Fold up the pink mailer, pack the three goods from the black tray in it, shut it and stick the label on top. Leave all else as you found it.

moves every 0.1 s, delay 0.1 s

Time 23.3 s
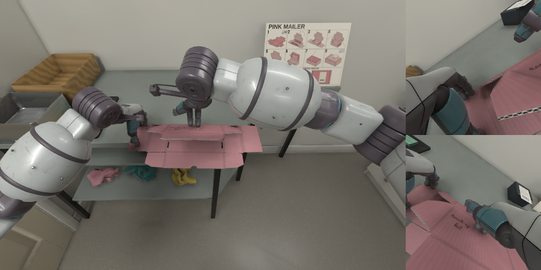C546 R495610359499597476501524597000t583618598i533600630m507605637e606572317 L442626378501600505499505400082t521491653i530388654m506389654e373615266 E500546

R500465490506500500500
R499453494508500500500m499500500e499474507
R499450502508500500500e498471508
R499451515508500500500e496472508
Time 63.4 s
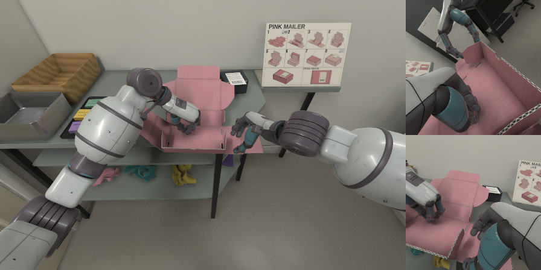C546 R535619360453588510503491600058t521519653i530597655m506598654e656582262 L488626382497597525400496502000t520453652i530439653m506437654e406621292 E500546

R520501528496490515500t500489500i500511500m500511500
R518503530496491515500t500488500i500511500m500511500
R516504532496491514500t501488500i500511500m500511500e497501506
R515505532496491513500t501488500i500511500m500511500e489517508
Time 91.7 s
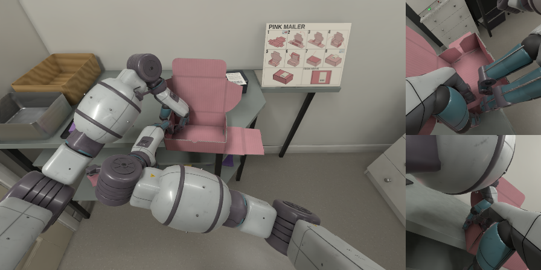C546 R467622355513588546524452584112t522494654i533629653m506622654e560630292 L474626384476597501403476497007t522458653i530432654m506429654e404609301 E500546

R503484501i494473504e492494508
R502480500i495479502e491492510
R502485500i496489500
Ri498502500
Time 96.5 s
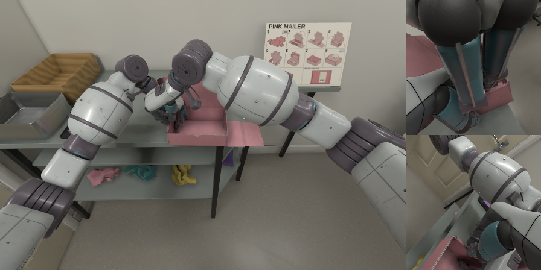C546 R473607374507593535400508498000t522549653i530564655m506564654e595582318 L474626390496600500400496492005t521457653i529434654m506430654e405612299 E500546

Rt500508498i500495498
R498503501499500504500t500503499i500497499m499500500 Lt501490497i500505498
R496506501499501510500t500503499 Lt501491498m500503499
R497509501500501509500 Lt501492498i500504499
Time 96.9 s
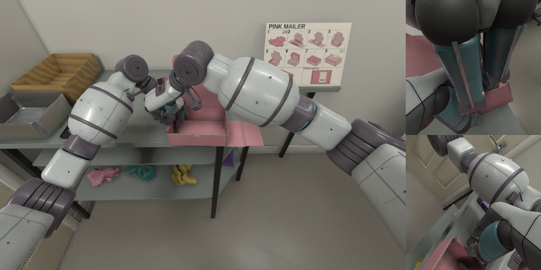C546 R472608374501594534400501499000t521550653i530565655m506563654e597585317 L474626390496600501400496492005t521457653i530433654m506430654e405612299 E500546

R499509501500500505500
R499508501500500502500 Lt501492498i500503499m501502499
R500508501m501500500
R500506501 Lt501493498
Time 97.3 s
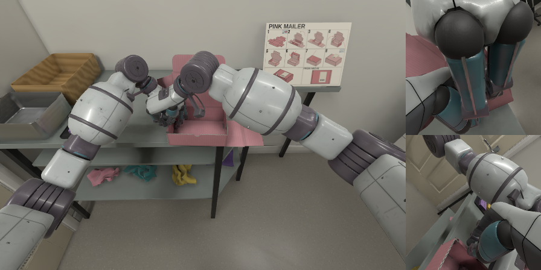C546 R471611374496594534400497499000t521550653i530565655m506563654e598588314 L474626390496600501400496492006t521458653i530433654m506430653e405612299 E500546

hold
Rt501507498i499494498m500499499
Rm500498499
Rt501508497i500494498
R500505501t502516493i500489495m500495498
R501508501t504526488i499482492m500492496 Lm500501500
R501511501t504529486i499481490m501492495
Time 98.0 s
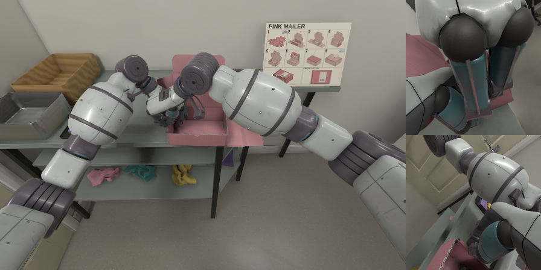C546 R471611374496594535400496499000t520552652i530564654m506562653e598589314 L474626390496600501400496491006t521458653i530433654m507430653e405612299 E500546

R501513501t505525489i499479491m501492496
R501513501t505520492i502481493m501493497
Rt505515494i504484495m500494498
R501513501t504511497i499488496m500496499
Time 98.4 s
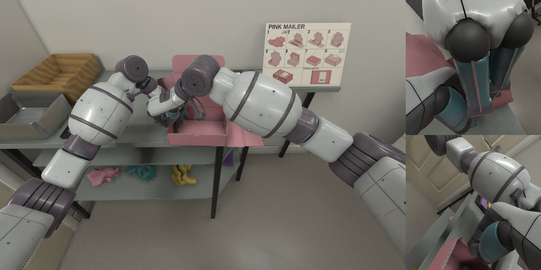C546 R471611375496593536400496500000t520553652i534562654m506561653e598589314 L474627390496600501400496491006t521458653i530433654m507429654e405612299 E500546

Rt502508498i494494498m500499500
Rt503504499i497496498m501500500
R501514502
R501517503m500499499
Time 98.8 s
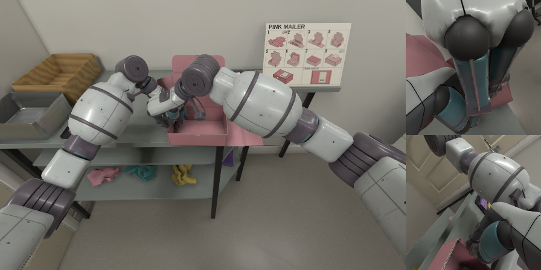C546 R471612374496594535400496499000t518552652i530561654m506562654e598589314 L474627390496600501400496491006t521458653i530433654m507429654e405612299 E500546

R502520503
R503523503 Lt502494499m500503499
R503525503m500499500
R502526504
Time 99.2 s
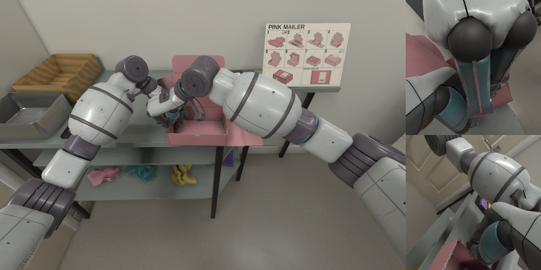C546 R471612374496593536400496499000t517551652i529560654m506562654e598590314 L474627390496600501400496491006t520458653i530433654m507430654e405612299 E500546

Rt505505500
R503525504
R503525504e503505496
hold
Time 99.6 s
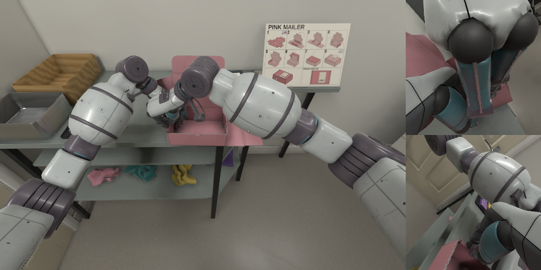C546 R471612374496593536400496499000t517551652i529560654m506562654e598590315 L474627390496600501400496491006t520458653i530433654m507430654e405612299 E500546

hold
R503506504t503503499i500498499 L500499502499502501500t502495499i500502499m500502499
R505489502498501500500t501501500i500499500m500499500 L500495502500504501500t501499500i500501500m500501500
R513483493501505504500t501498500i500503501m500503500 L500491501501505502500t500501500i500501500m500499500
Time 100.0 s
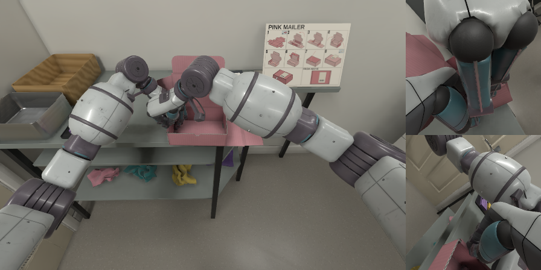C546 R472611374497594535400497500000t518550653i529560654m506562654e599588314 L474626390496600500400496493006t521457653i530432654m507429654e405611300 E500546

R523484481504509508500t502495500i500509501m500507500 L500489499501505502500i500500499
R530491475505512510500t503491500i500509501m500508499 L502491497t499501500m500498500
R532496480505513511500t503489500i500512500m500511500 L501494498500502501500t500501500i500499500m500498500
R531501485505514511500t502488501i500513500m500512501 L500499500500501501500t500503500i500497500m500496500
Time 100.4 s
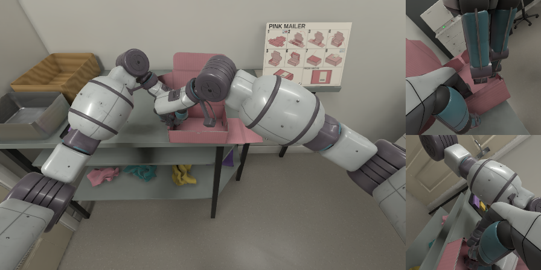C546 R481605367491591541402485514004t520544653i529568655m506569654e614594303 L474622390494600502400494499010t521460653i530431654m507428654e405609301 E500546

R531503487505514511500t501488501i500513500m500513501 Lt500507499i500489500m500493500
R532504487506514511500t501489500i500513500m500512500 Lt500509499i500486500m500490500
R533504487506514511500t500489500i500512500m500511500 L500501499t500510500i500486501m500488500
R533505488506514511500t500489500i500511500m500511500 L500501498t501511500i500488500m499488500
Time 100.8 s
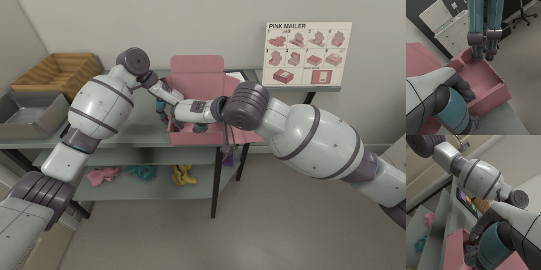C546 R495606361486585550411467531034t521530653i529584655m506584654e628604283 L474622389493600502400493500028t521467653i530419654m506419654e405609301 E500546

R532506489506514511500i500508500m500508500 L500501499500500501500t501511500i500489500m499489500
R532508491506514511500 L500501499t500511500i500489500m500489500
R533509492506514510500t500499500 Lt500511500i500489500m500489500
R533510492506514510500t500501500 L500502499t500511500i500489500m500489500
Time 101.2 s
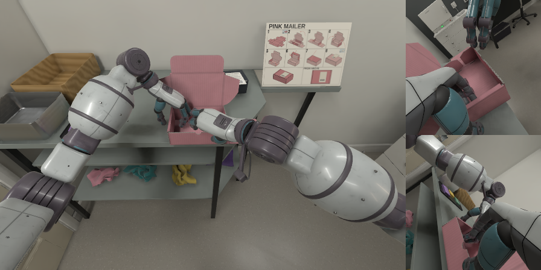C546 R509608357483578560426450545053t521521653i529594655m506594654e635615261 L474623389492600502400492500055t521480653i530405654m506405654e405609301 E500546

R532511493506514511500e503527443 L500501499501500500500t500512500i500489500m500489500
R531513494506515511500e495530441 L500501499t500512500i500489500m500489500
R531514495506515510500e486533439 Lt500509500i500491500m500491500
R530515496506515510500e477536437 L500501499t500504500
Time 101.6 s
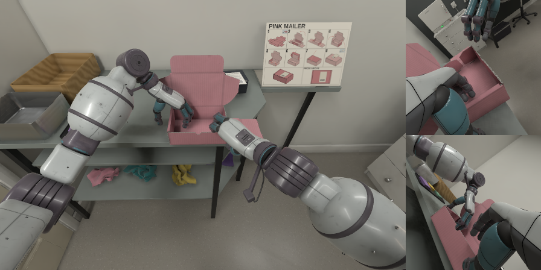C546 R523612354484570569446435554052t521522653i529594655m506594654e635626236 L474623389493600503400493499083t521495653i530391654m506391654e404609300 E500546

R530517498506515511500
R529519500506515511500 L500501499500500501500
R528522501506515510500
R526524504506515510500
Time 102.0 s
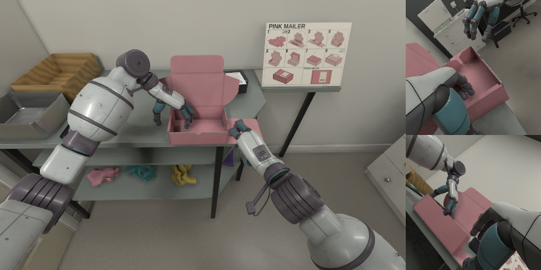C546 R536618354488562577469424557052t521522653i529594655m506594654e619641210 L474623388492600503400492499089t521497653i530387654m506387654e404610300 E500546

R523526507506515510500 L500501499
R517526512505515510500e421530466
R511524515505514510500e427523481 L500501499
R505515511503509506500e451514492 L501501500
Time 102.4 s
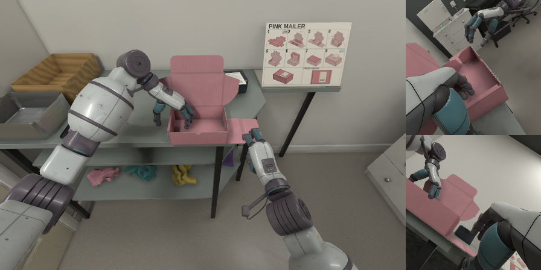C546 R545628358496555584493416554052t521522653i529594655m506594654e589653196 L474623388492600503400492499089t521497653i530387654m506387654e404610300 E500546

Re478506497 L501503500
R500501501 L501507499
L500511499
L499513500
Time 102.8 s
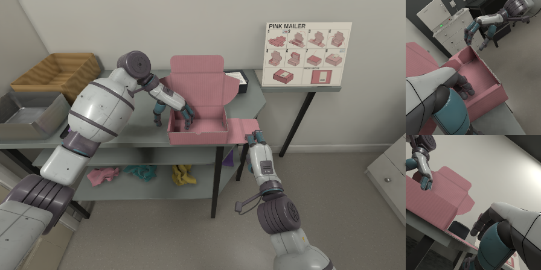C546 R546630359499553585499415553052t521522653i529594655m506594654e584654195 L474625388492600503400492499089t521497653i530387654m506387654e404611299 E500546

L499515500
L500515500
L500515500500500503500
L500514501i500499501m500499501
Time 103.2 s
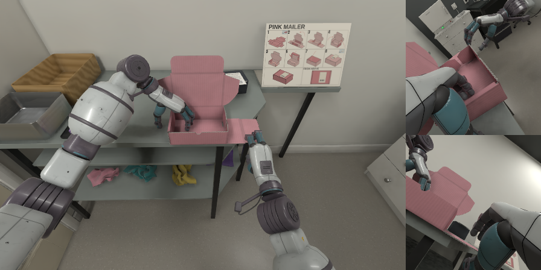C546 R546630360499553585499415553052t521522653i529594655m506594654e584654196 L474626388495600503400495499089t521497653i530388654m505388654e404612299 E500546

hold
R501501505
R503502519500498500500 Lm501498501
R505503534500495500500
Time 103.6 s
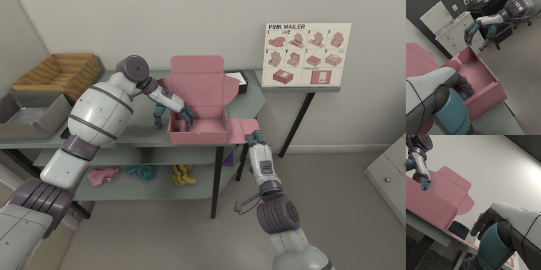C546 R546630361498553585499415553052t521522653i529594655m506594654e585654199 L474626388496600504400496500089t521497653i530388655m505388654e404612299 E500546

R505502537 Li500498500m501497500
R503498532
R501487521e517495528 Li499497500
R502476513499500500500e526491526
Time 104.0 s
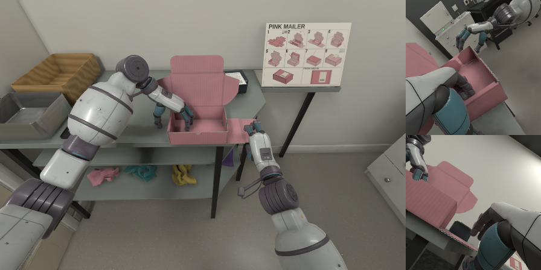C546 R548629375495553585497415553052t521522653i529594655m506594654e593653214 L474626388496600504400496500089t521497653i530388655m506387654e404612299 E500546

R502467506498500500500
R499463504497500500500
R495461503495500500500 Li500497500
R491461503493500500500 Li500496500
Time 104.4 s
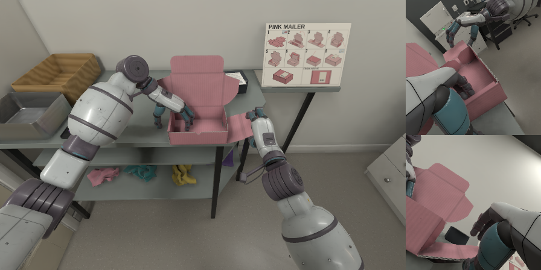C546 R547615377495555583497417555053t521520654i529594655m506594654e604648226 L474626388496600504400496500089t521497653i530388655m506386654e404612299 E500546

R484464504490500499500e520482550
R477468506487500499500t501502499
R472475507484500499500 Li500496500m499499501
R468482508482499499500
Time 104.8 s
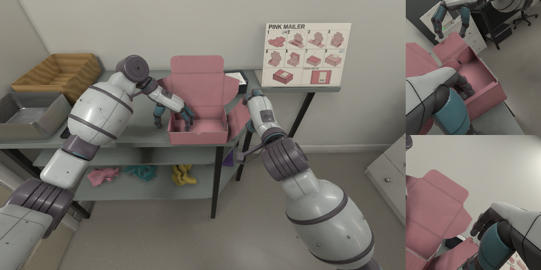C546 R540600378496568573496426568052t521521653i529594655m506594654e608641249 L474626388496600503400496500090t521497653i530388655m506386654e404612299 E500546

R469490509481499499500t501501500 Li500495500
R471496509480500499500 Lm499500501
R474502509480501499500
R476506509481501499500e471485543
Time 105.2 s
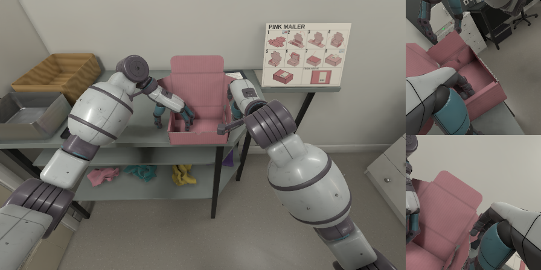C546 R527597380497585552495448585052t521522653i529594655m506594654e596636273 L474626388496600504400496500090t521497653i529388655m506386655e404612299 E500546

R477512508481501499500
R480515508482501499500t503500501
R486515506486501499500t505500501 Li501494499
R495510505491500500500t505499501 Lm499500500
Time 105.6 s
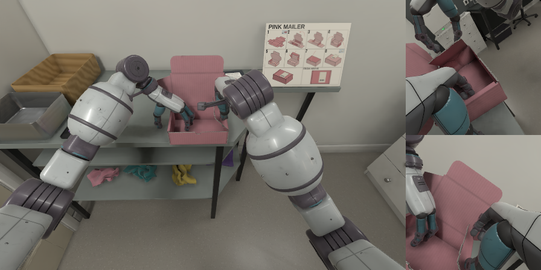C546 R518602381499596528495472596051t519523653i529594655m506594654e585631285 L474626388496600504400496500089t521497653i529388655m506386655e404612299 E500546

R515503504495497500500t505499501 Li501494499
R532498504496493500500t504498500
R542502504497493501500t502498500 Li501494500
R544508505499493501500t500499500 Lm499502501
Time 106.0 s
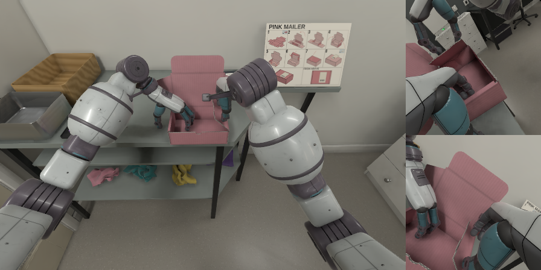C546 R526602382498598520488480597052t524522654i529594655m506594654e593629284 L474626388496600504400496500090t521497653i530387654m506386654e404612299 E500546

R542515505500494500500t498500500
R540520504500495500500
R538525504501495501500t498500500i501501500
R537525504501495501500
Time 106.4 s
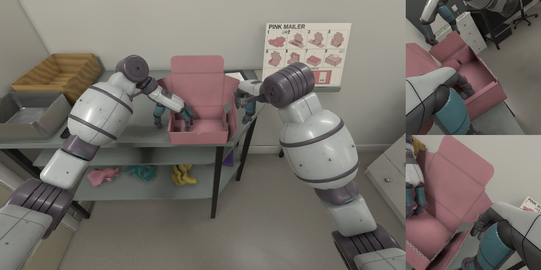C546 R544608382496598519480480596052t522522653i529594655m506594654e607630273 L474626388496600504400496500090t521497653i530387655m506386655e404612299 E500546

R534516504502494502500 Li501493499
R529506503504491504500 Lm500502500
R521502502505488506500
R514502502506486507500 Lm499503500
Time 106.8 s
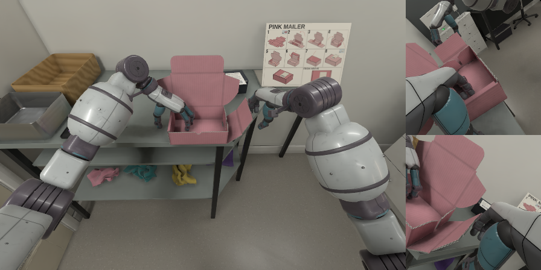C546 R557613383490597523470475592053t522521654i530595655m506594654e617630263 L474626388496600504400496500090t521497653i530387654m506386654e404612299 E500546

R510502502506485507500
R510502502506484508500i499499500 Li501492500
R510503502506484508500 Lm500502501
R510502502507485508500
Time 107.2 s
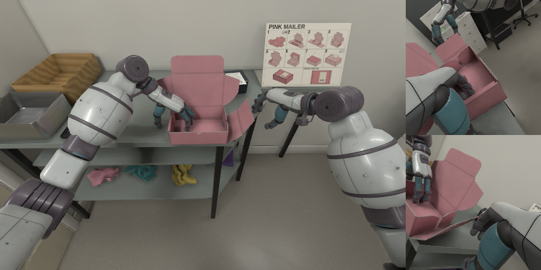C546 R561613383473592528453462580053t522521654i530594655m506594654e624628256 L474626388496600504400496500089t521497653i530387655m505388654e404612299 E500546

R510502503507485508500
R511502503506484508500
R510502504506484508500 Lm501500500
R509502504506484508500
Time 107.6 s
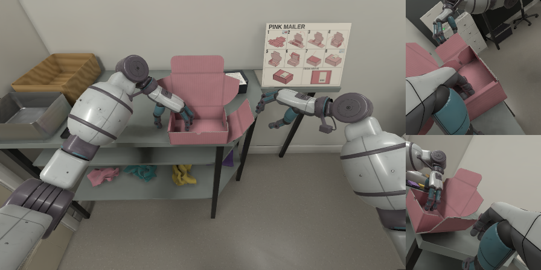C546 R565613383457585530441448562052t522521654i529594655m506594654e625628255 L474626388496600504400496500089t521497653i530387655m505388655e404612299 E500546

R509503504506484508500 Li500493499
R509503504506484508500
R504505505506484507500 Lm501499500
R498506505506484507500
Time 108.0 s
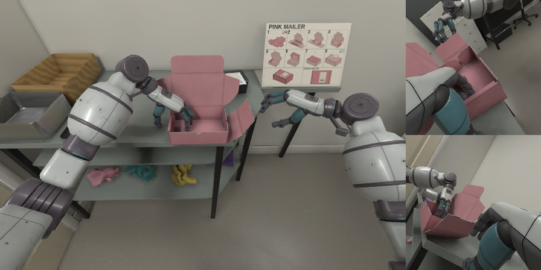C546 R567613384440576526436435541052t522521654i529594655m506594654e621629261 L474626388496600504400496500089t521497653i530387655m506388655e404612299 E500546

R495507504506484507500
R494507504506484507500 Li500493498
R494507504506485507500 Lm500499500
R494507504505484507500 Li500493499
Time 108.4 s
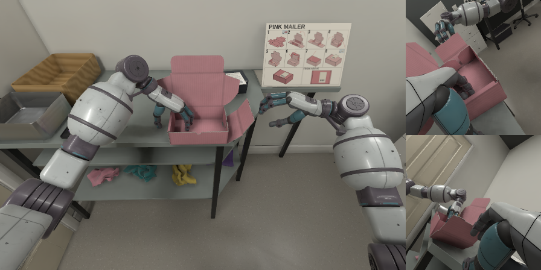C546 R565614385427566517436425518052t522521654i529594655m506594654e613628270 L474626388496600504400496500089t521497653i530386654m506388654e404612299 E500546

R494506503506484507500 Lm500498501
R494505503506485506500
R496505503503491503500
Lm500498501
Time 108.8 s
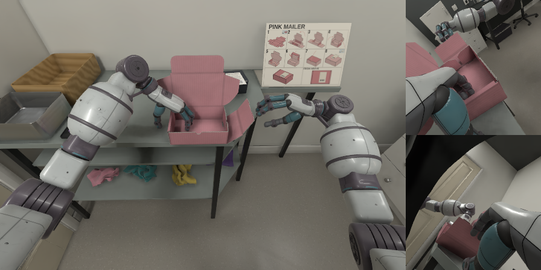C546 R562615385418557506443418497052t522521654i529594655m506594654e607625280 L474626388496600504400496500090t521497653i530386654m506387654e404612299 E500546

Li499494500m499498501
hold
Lm499497501
Lm500497501
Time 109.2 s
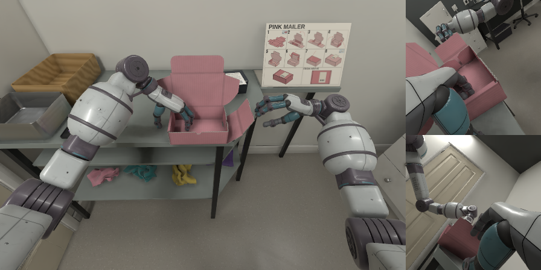C546 R562616385418557506442418497052t522521654i529594655m506594654e608625280 L474626388496600504400496500090t521497653i530386655m506387654e404612299 E500546

R501503503
Lm500497501
Li500494500
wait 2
Li500495499m500496500
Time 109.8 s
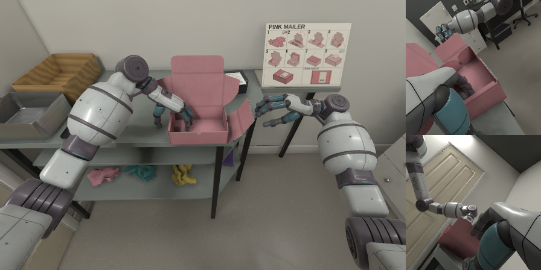C546 R562616385418557506442418497052t522521654i529594655m506594654e608624281 L474626388496600504400496500090t521497653i530386655m506387655e404612299 E500546

R494502503
R482500503
R473496503500499500500
R470490502
